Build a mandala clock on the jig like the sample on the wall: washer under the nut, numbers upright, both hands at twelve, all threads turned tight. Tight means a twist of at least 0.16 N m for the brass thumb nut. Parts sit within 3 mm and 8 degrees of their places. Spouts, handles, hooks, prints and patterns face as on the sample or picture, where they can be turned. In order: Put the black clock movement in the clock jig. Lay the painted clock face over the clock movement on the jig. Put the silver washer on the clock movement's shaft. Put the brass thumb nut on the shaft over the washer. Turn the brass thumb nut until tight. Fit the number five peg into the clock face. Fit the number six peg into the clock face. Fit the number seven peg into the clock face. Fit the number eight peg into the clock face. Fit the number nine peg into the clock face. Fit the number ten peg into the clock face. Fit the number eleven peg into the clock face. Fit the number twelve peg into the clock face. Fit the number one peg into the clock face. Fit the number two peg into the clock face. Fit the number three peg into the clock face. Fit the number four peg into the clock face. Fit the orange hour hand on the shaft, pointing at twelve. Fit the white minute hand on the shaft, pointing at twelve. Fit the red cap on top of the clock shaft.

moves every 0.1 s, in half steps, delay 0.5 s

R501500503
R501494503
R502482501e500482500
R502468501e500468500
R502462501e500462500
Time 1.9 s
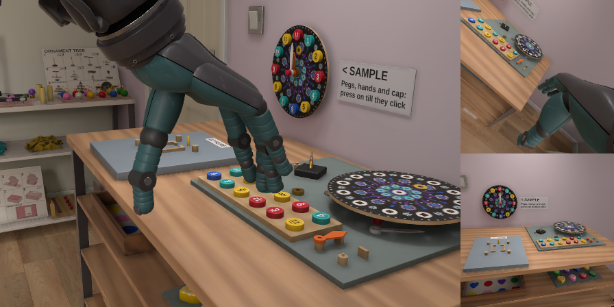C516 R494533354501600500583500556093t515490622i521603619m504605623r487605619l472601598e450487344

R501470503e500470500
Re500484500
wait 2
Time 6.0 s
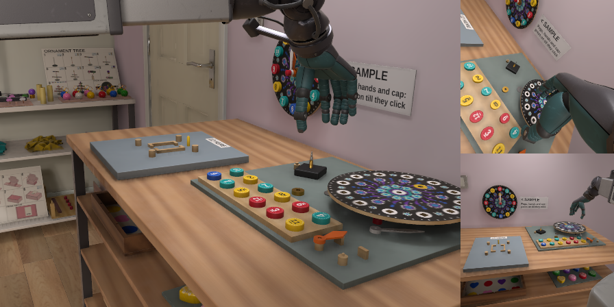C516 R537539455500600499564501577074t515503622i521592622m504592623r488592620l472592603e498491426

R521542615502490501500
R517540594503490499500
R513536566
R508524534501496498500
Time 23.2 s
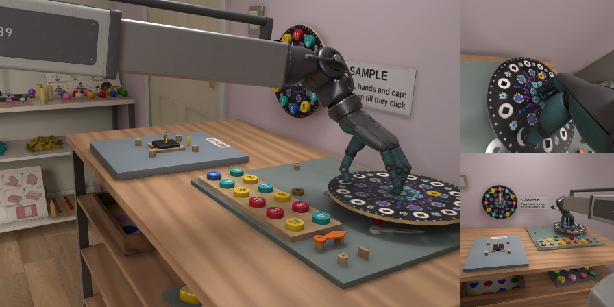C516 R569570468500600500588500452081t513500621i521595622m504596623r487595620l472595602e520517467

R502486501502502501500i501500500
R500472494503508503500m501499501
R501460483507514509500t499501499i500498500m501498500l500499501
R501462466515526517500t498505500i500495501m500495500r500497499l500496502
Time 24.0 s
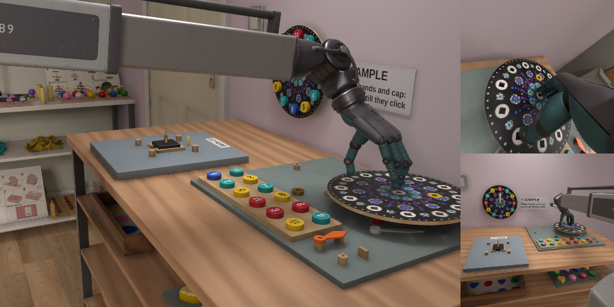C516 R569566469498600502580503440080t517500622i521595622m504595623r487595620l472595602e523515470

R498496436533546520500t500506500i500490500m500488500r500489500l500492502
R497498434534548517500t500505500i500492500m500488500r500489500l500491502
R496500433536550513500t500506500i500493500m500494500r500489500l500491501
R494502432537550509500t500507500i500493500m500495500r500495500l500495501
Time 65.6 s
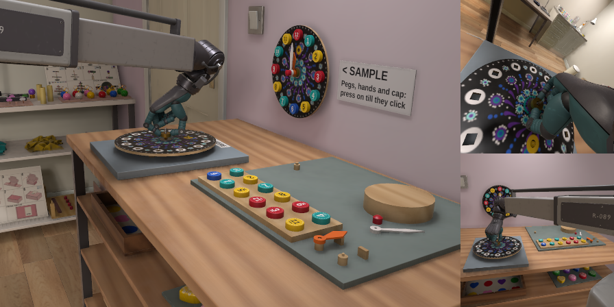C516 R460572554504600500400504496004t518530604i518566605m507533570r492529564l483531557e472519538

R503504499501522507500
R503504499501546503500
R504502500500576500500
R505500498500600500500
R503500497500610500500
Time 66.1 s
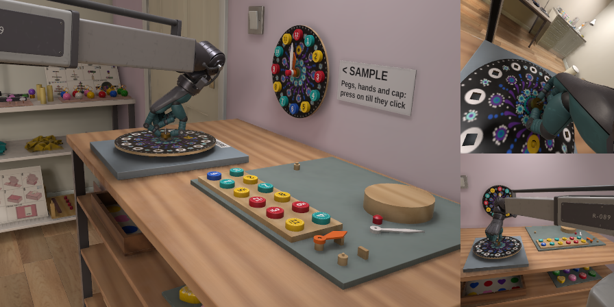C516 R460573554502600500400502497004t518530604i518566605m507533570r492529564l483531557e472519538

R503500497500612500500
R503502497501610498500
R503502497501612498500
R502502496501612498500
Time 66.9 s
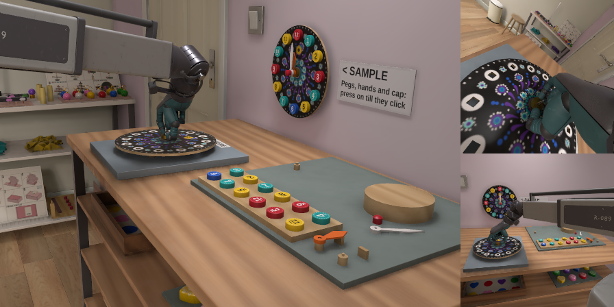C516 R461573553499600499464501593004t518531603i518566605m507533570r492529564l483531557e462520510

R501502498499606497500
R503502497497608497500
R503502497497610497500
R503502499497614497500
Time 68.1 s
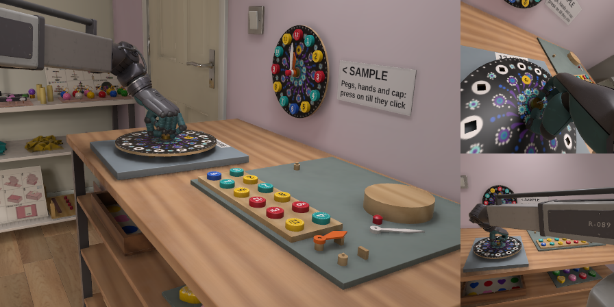C516 R459574552500600502590501457004t517531603i518566605m507533570r492529564l483531557e424520533

hold
R503500497497498501500t501506498i500494498
R503500497497490501500t500501500i500499500r500500499
R504502495499454502500t500499500i500501500r500499500
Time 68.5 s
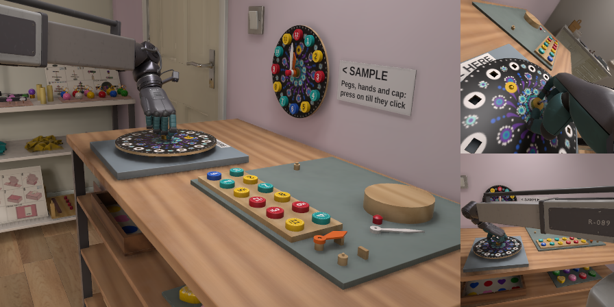C516 R459574553501600501545501411004t517530603i518566605m507533570r492529564l483531557e434521551

R504502495499418502500r499500500
R504500495500398500500t500499500i500501500r500501500
R503500497500394500500t500499500i500501500r500501500
R503500497500394500500t499497500i500503500
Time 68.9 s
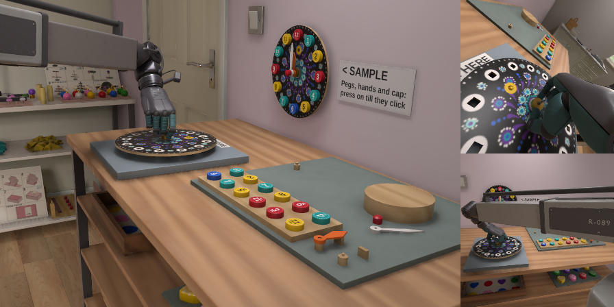C516 R459574553500600500545500411004t517530603i518566605m507533570r492529564l483531557e435521552

R503500497500394500500r500500499
R505500498500392500500i500501500
R505500498500392500500t500499500m500501507r500500504l500501504
R505500498500394500500m500502509r500499506l500500508
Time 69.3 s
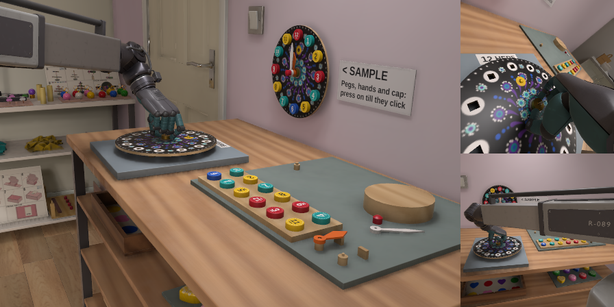C516 R459574552500600501587501450007t518529603i518568605m507533570r492529565l483531557e427520541

R503500499502394501500i499500500m500502509r499501509l500499508
R504498500502396501500m500502508l500500508
R504498500503398499500m500502507r499502505l500502504
R504500502502396501500m500501503r500502504l500502504
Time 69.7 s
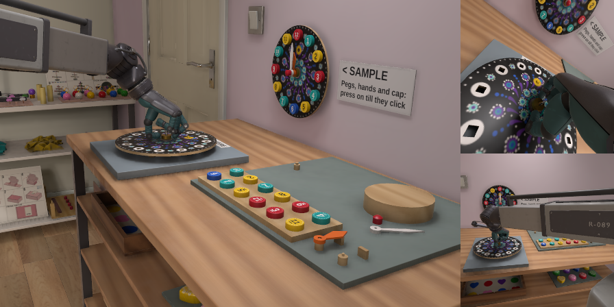C516 R460574552499600500597501524010t517526603i518570605m507533570r492529565l483531557e425520521

R504500502502394501500m500501503
R503498503503392503500
R503498503503392503500l500500502
R503498503501392503500m499500502
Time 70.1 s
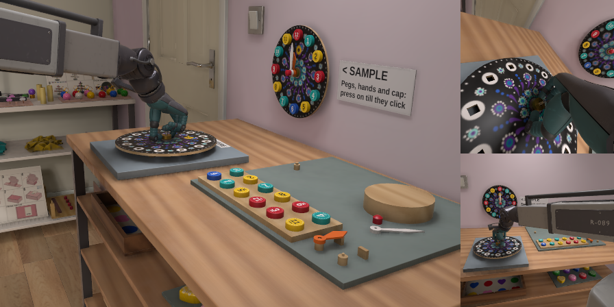C516 R460574552500600499555501584012t517526603i517570605m507535581r492530574l482531566e435520507

R502498501501392503500
R502500501501392503500
R503500499499392502500
R502500501499392502500
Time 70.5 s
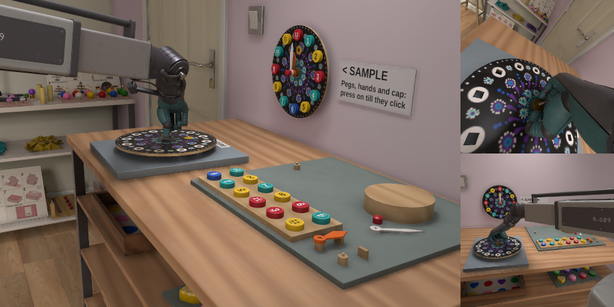C516 R460574553500600500483501598012t517526603i517570605m507536585r492531578l482532569e452520505

R502498501499396502500t500501500i500499500
R502498501499424502500t501504501i501496500
R503498499499458502500
R503498497499482502500t500504501i500495500
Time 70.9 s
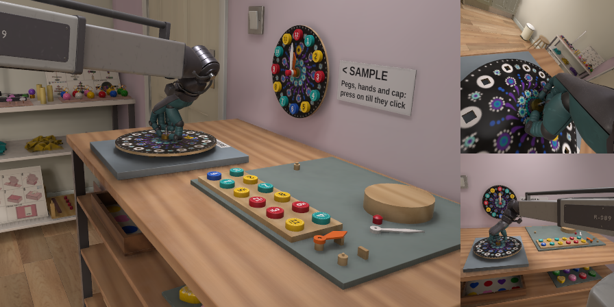C516 R460574553501600500419500559012t517526603i517570605m506536586r492531578l482532570e468521517

Rt500499500i500499500
Rt500502498i500495498m501500498r500499498l501500499
Rt501506497i502492496m501498496r500499496l501499496
Rt501508496i502490495
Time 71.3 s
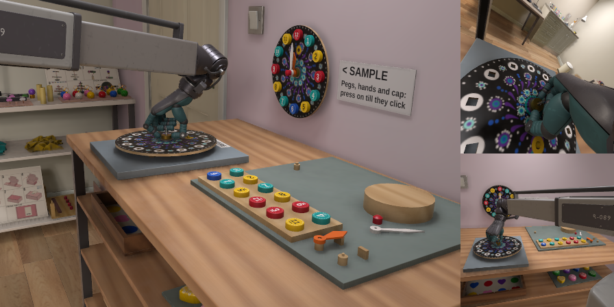C516 R460574553501600501400501502009t517528604i518568605m506536586r492531578l482532570e473521535

R501498498500506500500t501509497i502490495m500498496r500499496l502499496
R501498498500518500500t501510496m500498496r500499496l502500496
R501498498500550500500m500498496r500499496l501500496
R503500499500582500500m500499496r500499496l501499496
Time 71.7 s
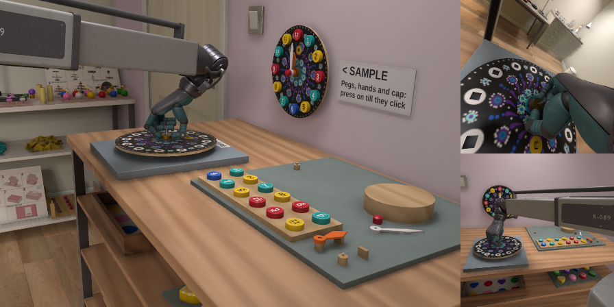C516 R460574553500600500400500497007t517529604i518566605m506536585r492531577l482532569e474521537

R503500497500600500500m500499496r500499496l500499496
R503500497500606500500m500499496r500499496
R502500496500606500500m500499496r500499496l500500498
R502500496500606500500m500500496r500499496l500501498
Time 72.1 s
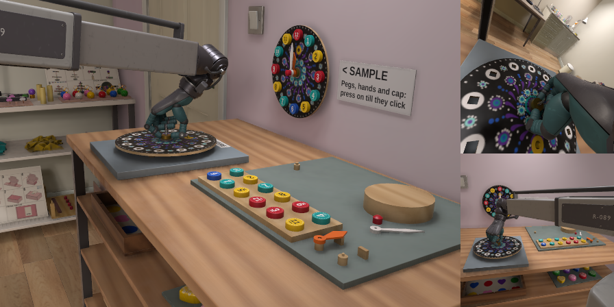C516 R460574553500600500401500514005t517529604i518565605m507533580r492530572l484531563e474521533

R502500496501606498500
R502502496501606498500
R502502496501606498500m500501498r500501498
R502500496502606496500
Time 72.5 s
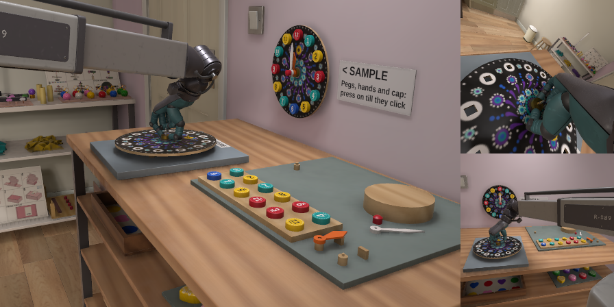C516 R460574553500600499437501578004t517530604i518565605m507531575r492528568l483530559e466520514

R499500497502602496500
R499502497502602496500m500500499r499501498
R501502498499602497500
R501500498499604497500
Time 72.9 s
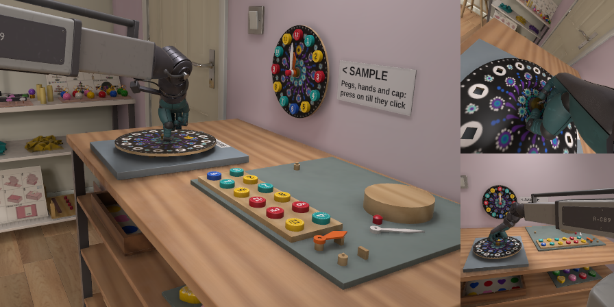C516 R460574553499600499499501600004t517530604i518565605m507532572r492528566l483531557e453520506

R500500500500606496500
R500500500498606495500
R502500501497606497500
R502500501498606499500
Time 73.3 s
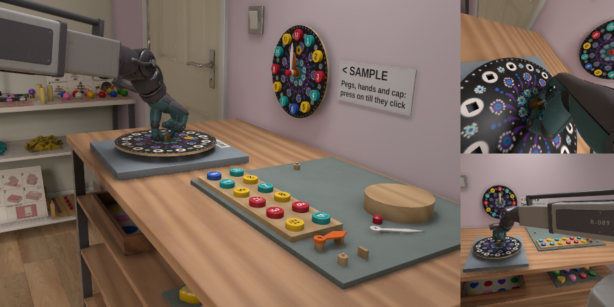C516 R460574552499600500567501574004t517530604i518565605m507533570r492529565l483531557e435520506

R502500501498606499500
R502500501496606498500
R502500501496606498500
R502500501496602498500
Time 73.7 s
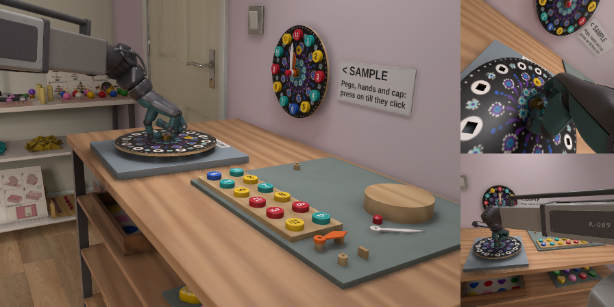C516 R459574552499600501600501507004t517530604i518565605m507532570r492529564l483531557e424520520

R502500501497570501500
R503500499497530501500
hold
hold
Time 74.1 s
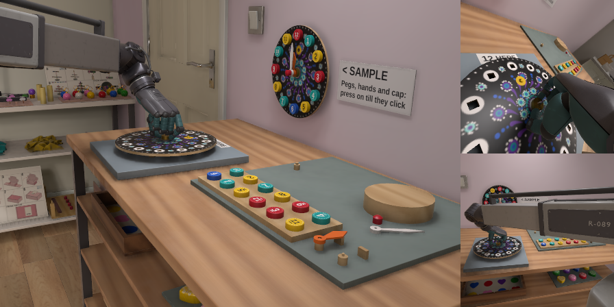C516 R459574552500600501576501435004t517530604i518565605m507532570r492529564l483531557e427521541

Rt502508497i501491497
R503500497500490500500t501503499i501496499r500500499
R503500497500454500500t500499500i500501500r500500501
R504500495499418502500r499500500
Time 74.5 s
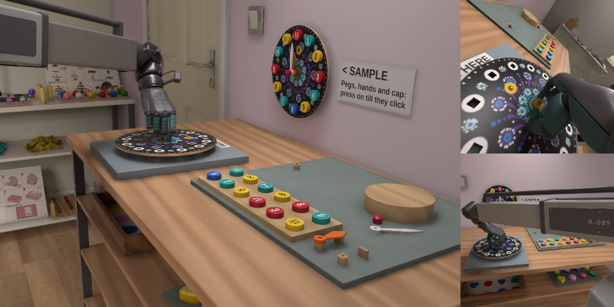C516 R459574553500600501544500410004t517530604i518565605m507532570r492529564l483531557e435521552

R504500495499400502500r500500499
R503500497500394500500t500499500i500501500r500500499
R503500499503394499500t499497500i500502500
R503500499502394501500t499496500i500503500
R503500499502394501500
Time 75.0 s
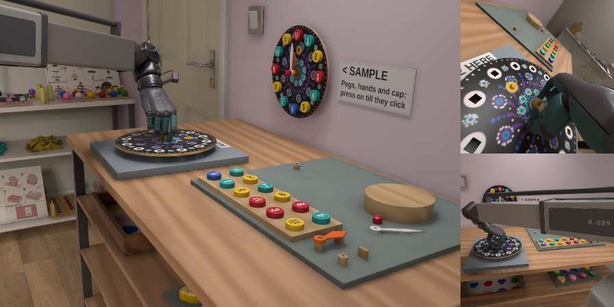C516 R459574552500600500556500417005t517529604i518566605m507532570r492529565l483531557e432521550

R503500499502394501500t500499500m500501506r500500503l500499504
R504500500502394501500i499501500m500502509r500501507l500500504
R504500500504394502500m500502509r500501505l500501509
R504500502504396502500t500501500m500502508r500501503
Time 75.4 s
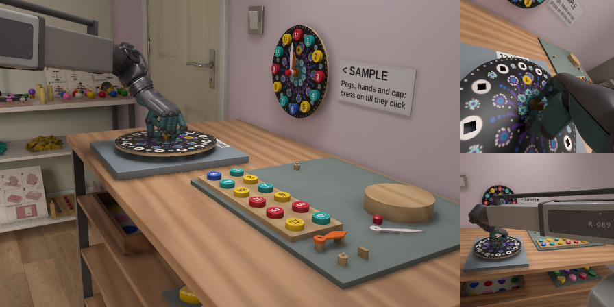C516 R460574552499600500599500486009t517527604i518568605m507532570r492529565l483531557e424520526

R504500502504400502500r499501503l500501506
R504500502504398502500r499501503
R504498502503396503500m499501502r499501503
R503498503503394503500r500500502l500500502
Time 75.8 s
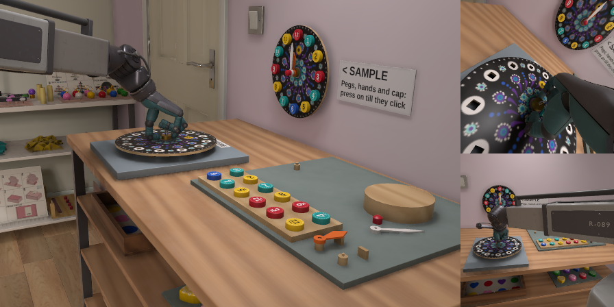C516 R460574552500600498586501551012t517525604i518570605m507533575r492529568l483530559e428520513

R501498503503392503500
R501498503503394503500m500500502r500500501l500500502
R501498503501394503500r500500501l500501502
R501498503501394503500m500501502l500501502
